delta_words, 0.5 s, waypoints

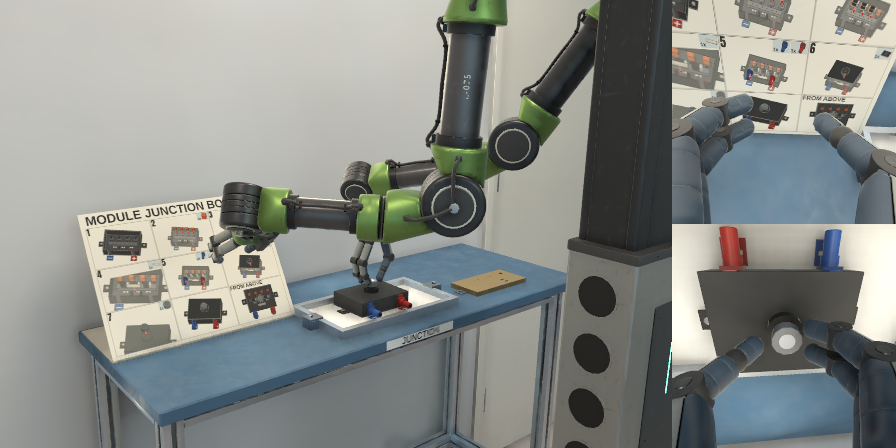R 87 500 1519, -7 100 -7, -73 -9 -68, 33, tips 0 -26 145, 12 24 146, -12 24 146. L -200 374 1297, -47 57 67, 82 0 57, 50, tips 0 34 146, 12 -33 146, -12 -32 147. Base. Camera 1434, 0 24 97, 100 0 0

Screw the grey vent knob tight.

R right 1 away 1 ccw 35 open 1t500500500i500500500m500500500 L right 0 close 1t500500500i500500500m500500500 B500500500
